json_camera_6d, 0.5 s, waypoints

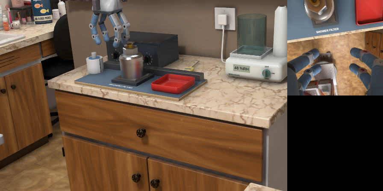R -102 -173 1416, 9 93 35, 74 18 -65, 60, tips 18 -39 146, 18 38 146, -18 38 146, -18 -38 146. Camera 517, -8 -93 -35
{"arm": {"position": [-0.102, -0.173, 1.416], "rotation": [0.666, -0.318, 0.675, 0.741, 0.178, -0.647], "gripper": 0.060, "thumb": [0.018, -0.039, 0.146], "index": [0.018, 0.038, 0.146], "middle": [-0.018, 0.038, 0.146], "ring": [-0.018, -0.038, 0.146]}}

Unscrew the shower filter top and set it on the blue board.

{"arm": {"position": [-0.065, -0.206, 1.495], "rotation": [0.986, -0.031, -0.161, -0.138, 0.367, -0.920], "gripper": 0.061, "thumb": [0.018, -0.039, 0.146], "index": [0.018, 0.038, 0.146], "middle": [-0.018, 0.038, 0.146], "ring": [-0.018, -0.038, 0.146]}}
